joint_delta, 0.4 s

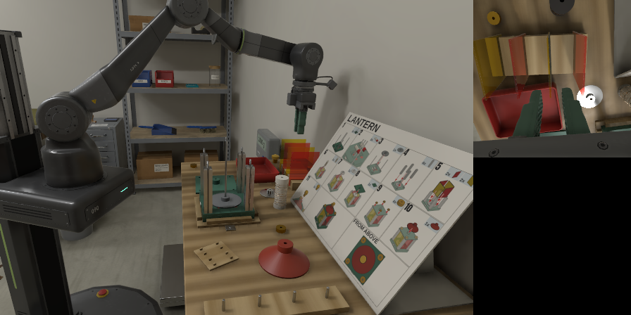R joints -33 56 45 0 80 12, 660 309 184, -1 -1 -100, 35 -94 0, 22. Torso joints 479. Base. Camera 688 -660 406, -22 92 -32, 97 24 3

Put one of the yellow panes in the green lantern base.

R498521505502470527500 B500500500
